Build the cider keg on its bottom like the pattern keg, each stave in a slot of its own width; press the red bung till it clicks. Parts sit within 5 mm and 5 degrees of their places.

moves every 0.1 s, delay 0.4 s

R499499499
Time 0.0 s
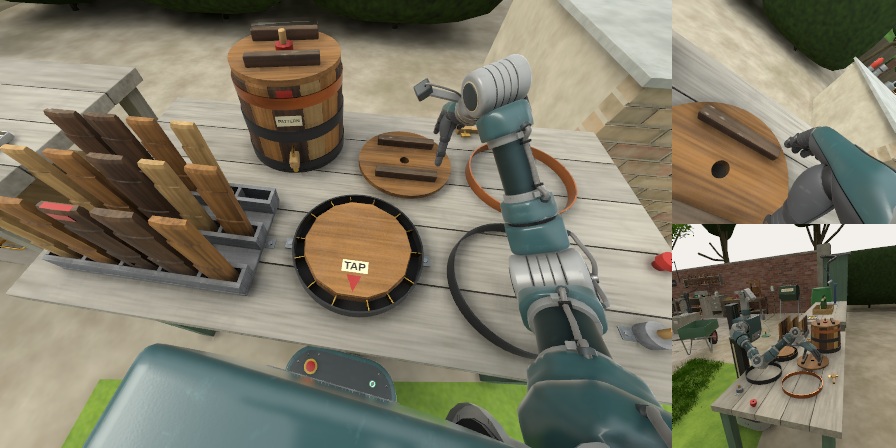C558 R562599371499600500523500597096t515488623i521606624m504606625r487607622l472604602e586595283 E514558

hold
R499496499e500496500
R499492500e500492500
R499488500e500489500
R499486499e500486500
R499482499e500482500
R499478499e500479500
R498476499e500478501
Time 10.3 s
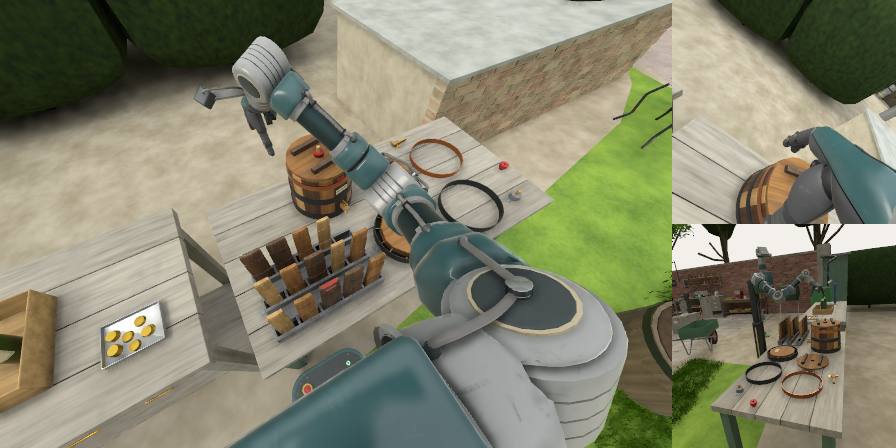C559 R453599376500600499451500587096t515488623i524605624m506606625r490540566l479539560e529595327 E471558

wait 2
R500500500501500500500
R500502503503501500500
R501505506506501500500
R501507509508501500500e510502500
R502508512511501500500e513501500
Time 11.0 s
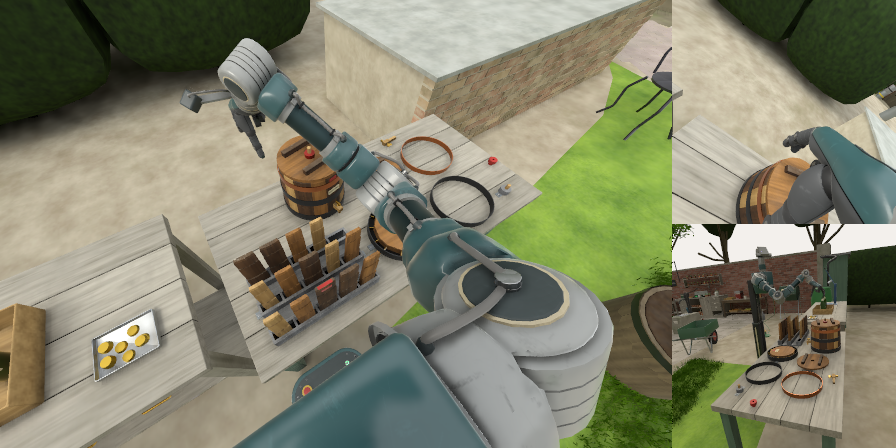C559 R447599374500600499447500585096t515488623i524605624m506606625r490540566l479539560e525595328 E469558

R503508514513501501500e515502500
R502510515515500501500e516503499
R502512515517499500500e519503498
R502513514519497500500e521503497
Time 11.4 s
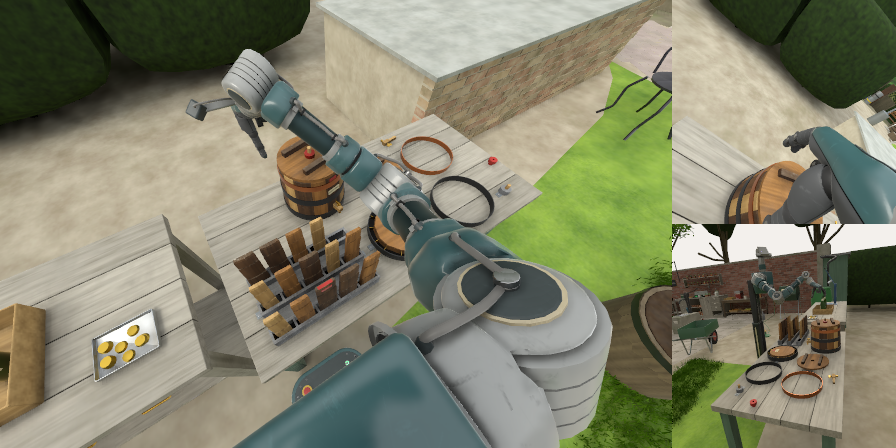C559 R447602378500600508448493585096t515488623i524605624m506606625r490540566l479539560e527596328 E469558

R502515511520494500500e524504496
R501516507521491499500e526503496
R497515501522487498500e526501496
R488509494522482499500e522498498
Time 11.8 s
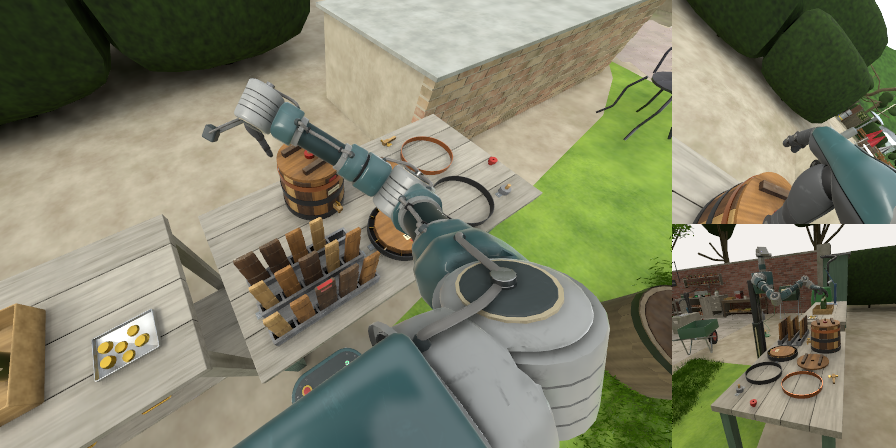C559 R448606386499595530448473581096t515488623i524605624m506606625r490540566l479539560e534597327 E469558

R475495487522477501500e515493502
R462480480522473502500e506488507
R454471472522470501500e500484510
R454472464523468500500e498482510
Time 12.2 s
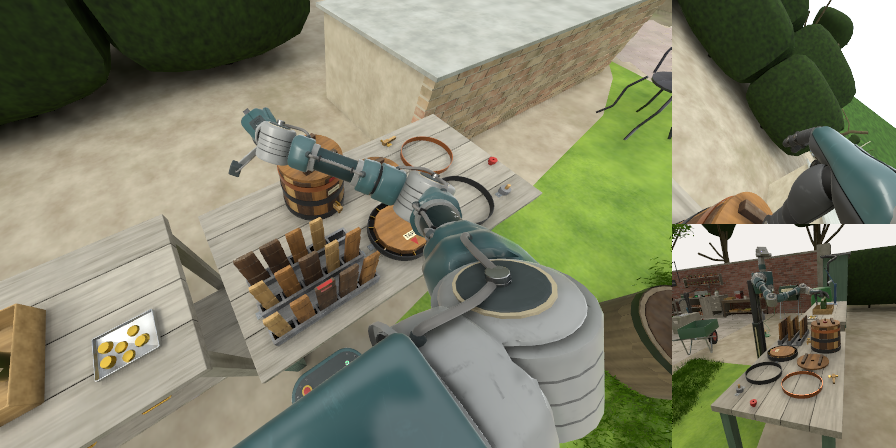C559 R447612390494582557437452561096t515488623i524605624m506606625r490540566l479539560e544598326 E469558

R458479456522465499500e499481510
R465488449521464497500e500480510
R473496443520463494500
R482506440519462491500
